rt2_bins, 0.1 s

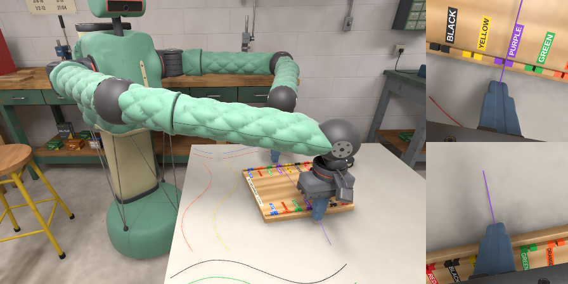R 1026 75 854, 0 0 -100, -49 -87 0, 0. L 794 206 853, 0 0 -100, -49 -87 0, 0. Camera 1204 -392 1295, -69 55 -47, 63 78 -2

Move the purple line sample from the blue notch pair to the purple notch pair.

0 128 128 127 128 128 128 255 128 128 126 128 128 128 255
